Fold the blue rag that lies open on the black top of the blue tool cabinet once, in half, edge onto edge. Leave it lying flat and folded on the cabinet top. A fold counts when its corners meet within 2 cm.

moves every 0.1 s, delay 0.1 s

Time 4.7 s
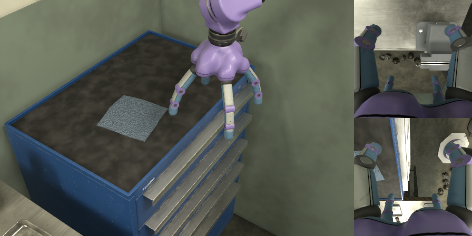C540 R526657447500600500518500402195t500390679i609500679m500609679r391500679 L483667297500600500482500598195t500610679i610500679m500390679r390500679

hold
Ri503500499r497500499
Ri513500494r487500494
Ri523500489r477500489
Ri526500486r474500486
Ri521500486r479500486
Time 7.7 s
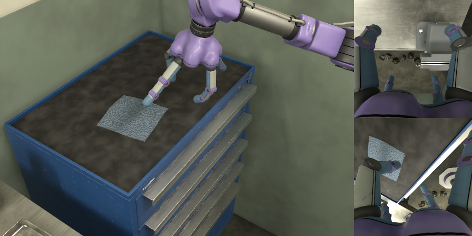C540 R508663472482598505568517428076t500446679i645500659m500542679r355500659 L483667297500600500482500598195t500610679i610500679m500390679r390500679

R479504486503491502500t500512500m500487500
R478502484503491501500t500513500m500487500
R477500481503490501500t500513500m500492499
R476499478503490501500t500513500m500493499
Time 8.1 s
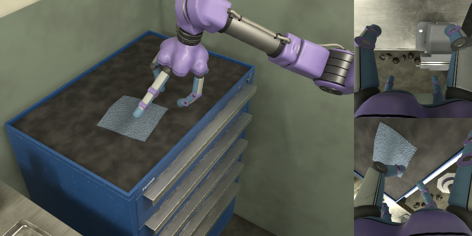C540 R498665466479598506577520439045t500462679i645500659m500527680r355500659 L483667297500600500482500598195t500610679i610500679m500390679r390500679

R477497475504490501500t500513500
R477495473504490501500t500507499m500498499
R477493471504489501500t500507496i499500500m500487494r501500500
R477491470504489501500t500504500i501500499m500499500r499500499
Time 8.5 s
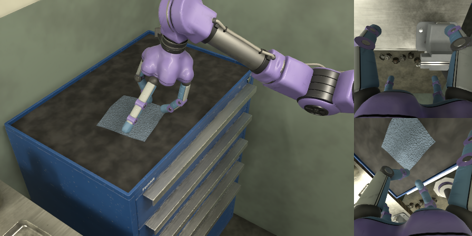C540 R488663456477597508585524453026t500475679i645500659m500521678r355500659 L483667297500600500482500598195t500610679i610500679m500390679r390500679

R483498477503492498500t500507497i500500499m500491496r500500499
R491512490500497494500t500513494i499500501m500485491r501500501
R497523499497499491500t500498501i504500496m500504502r496500496
R498525501496500490500t500500501i503500497m500500501r497500497
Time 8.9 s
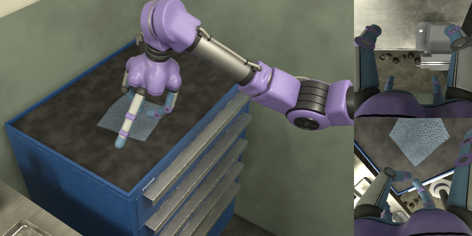C540 R482665448482598507590519462002t500486674i640500663m500508672r360500663 L483667297500600500482500598195t500610679i610500679m500390679r390500679

R498522500497500491500t500503499i499500500m500495498r501500500
R498519500498500493500t500497502i505500496m500507503r495500496
R499513501499500495500t500495503i509500492r491500492
hold
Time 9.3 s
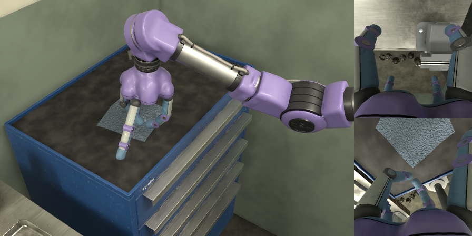C540 R482675448494600502592506462010t500483676i639500663m500513675r361500663 L483667297500600500482500598195t500610679i610500679m500390679r390500679

Ri505500496r495500496
Rm500502501r498500498
hold
R496507504500501500500
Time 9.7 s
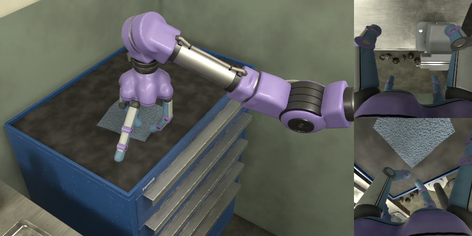C540 R482675448495600502592505462021t500479679i646500658m500520678r354500658 L483667297500600500482500598195t500610679i610500679m500390679r390500679

R491518511499503499500
R490525511499504499500
R494526506500503499500
R498521502
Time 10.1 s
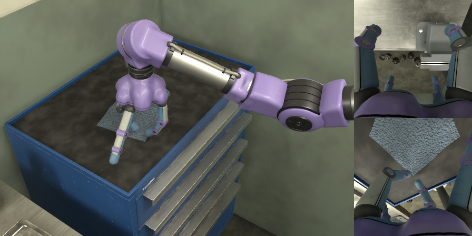C540 R479683452497600501591503458022t500479679i646500657m500520678r354500657 L483667297500600500482500598195t500610679i610500679m500390679r390500679

R499515500
R499508500
R500504500
hold
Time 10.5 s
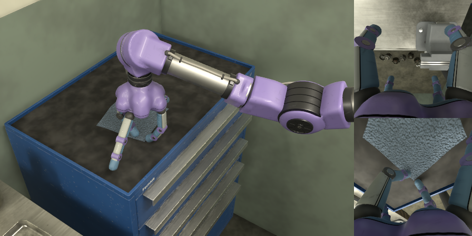C540 R478687452497600502590503457020t500480678i646500657m500520678r354500657 L483667297500600500482500598195t500610679i610500679m500390679r390500679

Rm500501501
Rt500500501
Rt500504501m500497501
hold
Rt500505500m500496500
Rt500505500m500496500
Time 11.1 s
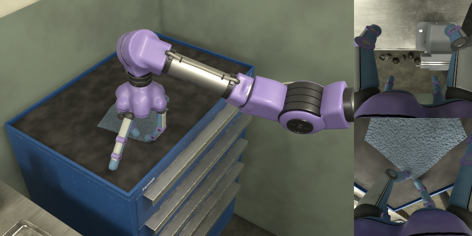C540 R478687452497600502590504457013t500484679i646500657m500517678r354500657 L483667297500600500482500598195t500610679i610500679m500390679r390500679

Rt500504500m500496500
Rt500504501m500496501
Rt500504501m500496501
Rt500504501m500496501
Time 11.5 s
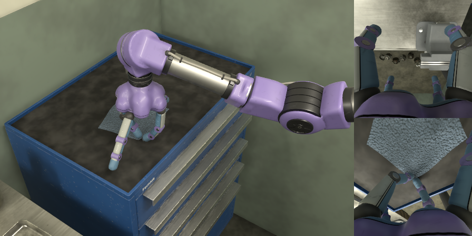C540 R478687452497600502590504457002t500491679i646500657m500512679r354500657 L483667297500600500482500598195t500610679i610500679m500390679r390500679

Rt500505500m500495500
Rt500500499m500493500
Rt500503498m500493500
Rt500508496i497500502m500492495r503500503
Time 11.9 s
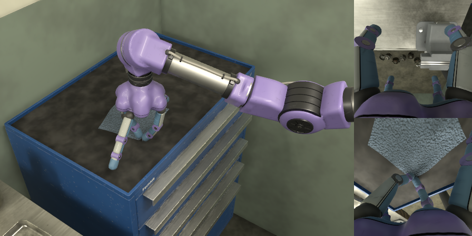C540 R478687452497600502590504457000t500491680i646500657m500509680r354500657 L483667297500600500482500598195t500610679i610500679m500390679r390500679

Ri494500506m500493494r507500506
Rt500509496i492500506r507500506
Ri492500506m500492495r507500506
Ri492500506r507500506
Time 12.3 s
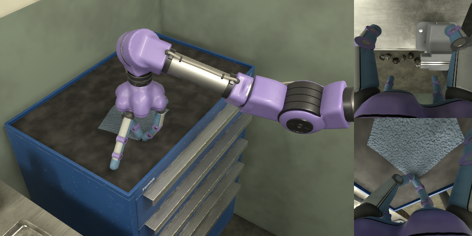C540 R478687452497600502590504457000t500494680i639500663m500510680r360500663 L483667297500600500482500598195t500610679i610500679m500390679r390500679

Ri493500505
Ri493500505r502500502
Ri493500504
Ri495500503
